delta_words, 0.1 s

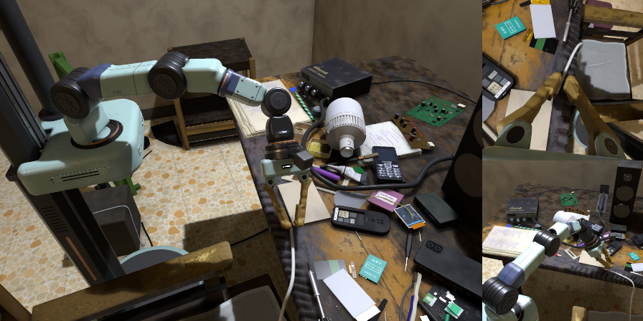R 56 501 415, 8 78 -62, -99 1 -12, 7. Camera 548, -5 64 77, 100 8 0

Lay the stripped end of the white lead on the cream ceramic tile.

R left 2 down 4 near 17 tipnear 2 tipright 1 open 7
